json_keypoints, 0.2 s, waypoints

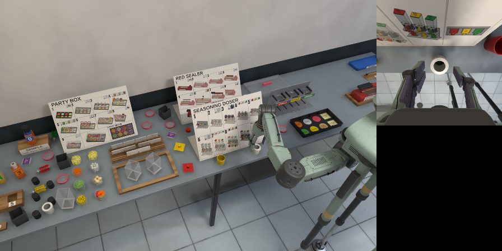R 577 210 855, 1 0 -100, -15 -99 0, 64. Base. Camera -158 1068 2107, 60 -34 -72, -49 -87 0
{"arm": {"points": [575.9, 209.2, 975.1, 583.0, 251.3, 855.3, 570.0, 168.0, 854.9]}, "base": [0.0, 0.0, 0.000]}

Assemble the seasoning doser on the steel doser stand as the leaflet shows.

{"arm": {"points": [575.8, 209.2, 959.1, 583.0, 251.3, 839.3, 570.0, 168.0, 838.9]}}
